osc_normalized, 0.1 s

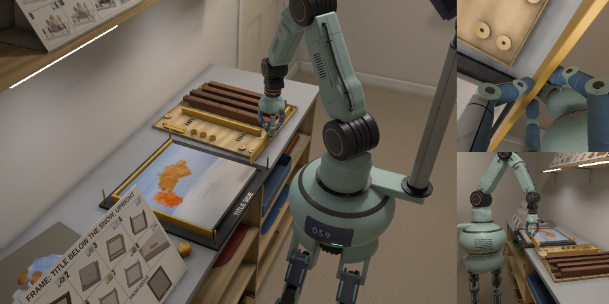R -273 -322 127, 0 0 -100, 3 100 0, 28, tips 0 -7 145, 26 15 145, -26 15 146. Base. Camera 1167 148 1110, -74 -33 -59, -41 91 1

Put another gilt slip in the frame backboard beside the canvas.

[0.000, 0.000, 0.000, 0.000, 0.000, 0.000, 0.81, 0.000, 0.000, 0.000, 0.000, 0.000, 0.000, 0.000, 0.000, 0.000, 0.148, 0.000, 0.000]
